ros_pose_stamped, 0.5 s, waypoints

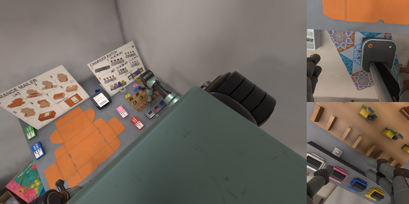R 445 -357 81, -6 -7 -100, 62 -78 1, 57, tips 0 -53 146, 12 22 147, -12 21 146. L 250 269 141, 0 0 -100, 0 -100 0, 126, tips 0 75 145, 12 -74 147, -12 -74 147. Base. Camera 99 -47 816, 36 -35 -86, -69 -72 0
right_pose: {position: {x: 0.4450, y: -0.3569, z: 0.0807}, orientation: {x: 0.944, y: 0.328, z: -0.039, w: 0.021}}
right_gripper: {position: 0.0573}
right_thumb: {thumb_x: 0.0000, thumb_y: -0.0528, thumb_z: 0.1459}
right_index: {index_x: 0.0115, index_y: 0.0220, index_z: 0.1467}
right_middle: {middle_x: -0.0115, middle_y: 0.0212, middle_z: 0.1463}
left_pose: {position: {x: 0.2502, y: 0.2692, z: 0.1409}, orientation: {x: -1.000, y: 0.000, z: 0.000, w: 0.000}}
left_gripper: {position: 0.1261}
left_thumb: {thumb_x: 0.0000, thumb_y: 0.0751, thumb_z: 0.1454}
left_index: {index_x: 0.0115, index_y: -0.0741, index_z: 0.1465}
left_middle: {middle_x: -0.0115, middle_y: -0.0741, middle_z: 0.1465}
base: {forward: 0.0000, left: 0.0000, turn_left: 0.000}

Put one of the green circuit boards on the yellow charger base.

right_pose: {position: {x: 0.5160, y: -0.4371, z: 0.0803}, orientation: {x: 0.765, y: 0.643, z: -0.006, w: 0.007}}
right_gripper: {position: 0.0324}
right_thumb: {thumb_x: 0.0000, thumb_y: -0.0267, thumb_z: 0.1459}
right_index: {index_x: 0.0115, index_y: 0.0217, index_z: 0.1467}
right_middle: {middle_x: -0.0115, middle_y: 0.0216, middle_z: 0.1464}
left_pose: {position: {x: 0.2504, y: 0.2686, z: 0.1409}, orientation: {x: -1.000, y: 0.000, z: 0.000, w: 0.000}}
base: {forward: 0.0000, left: -0.0001, turn_left: -0.001}
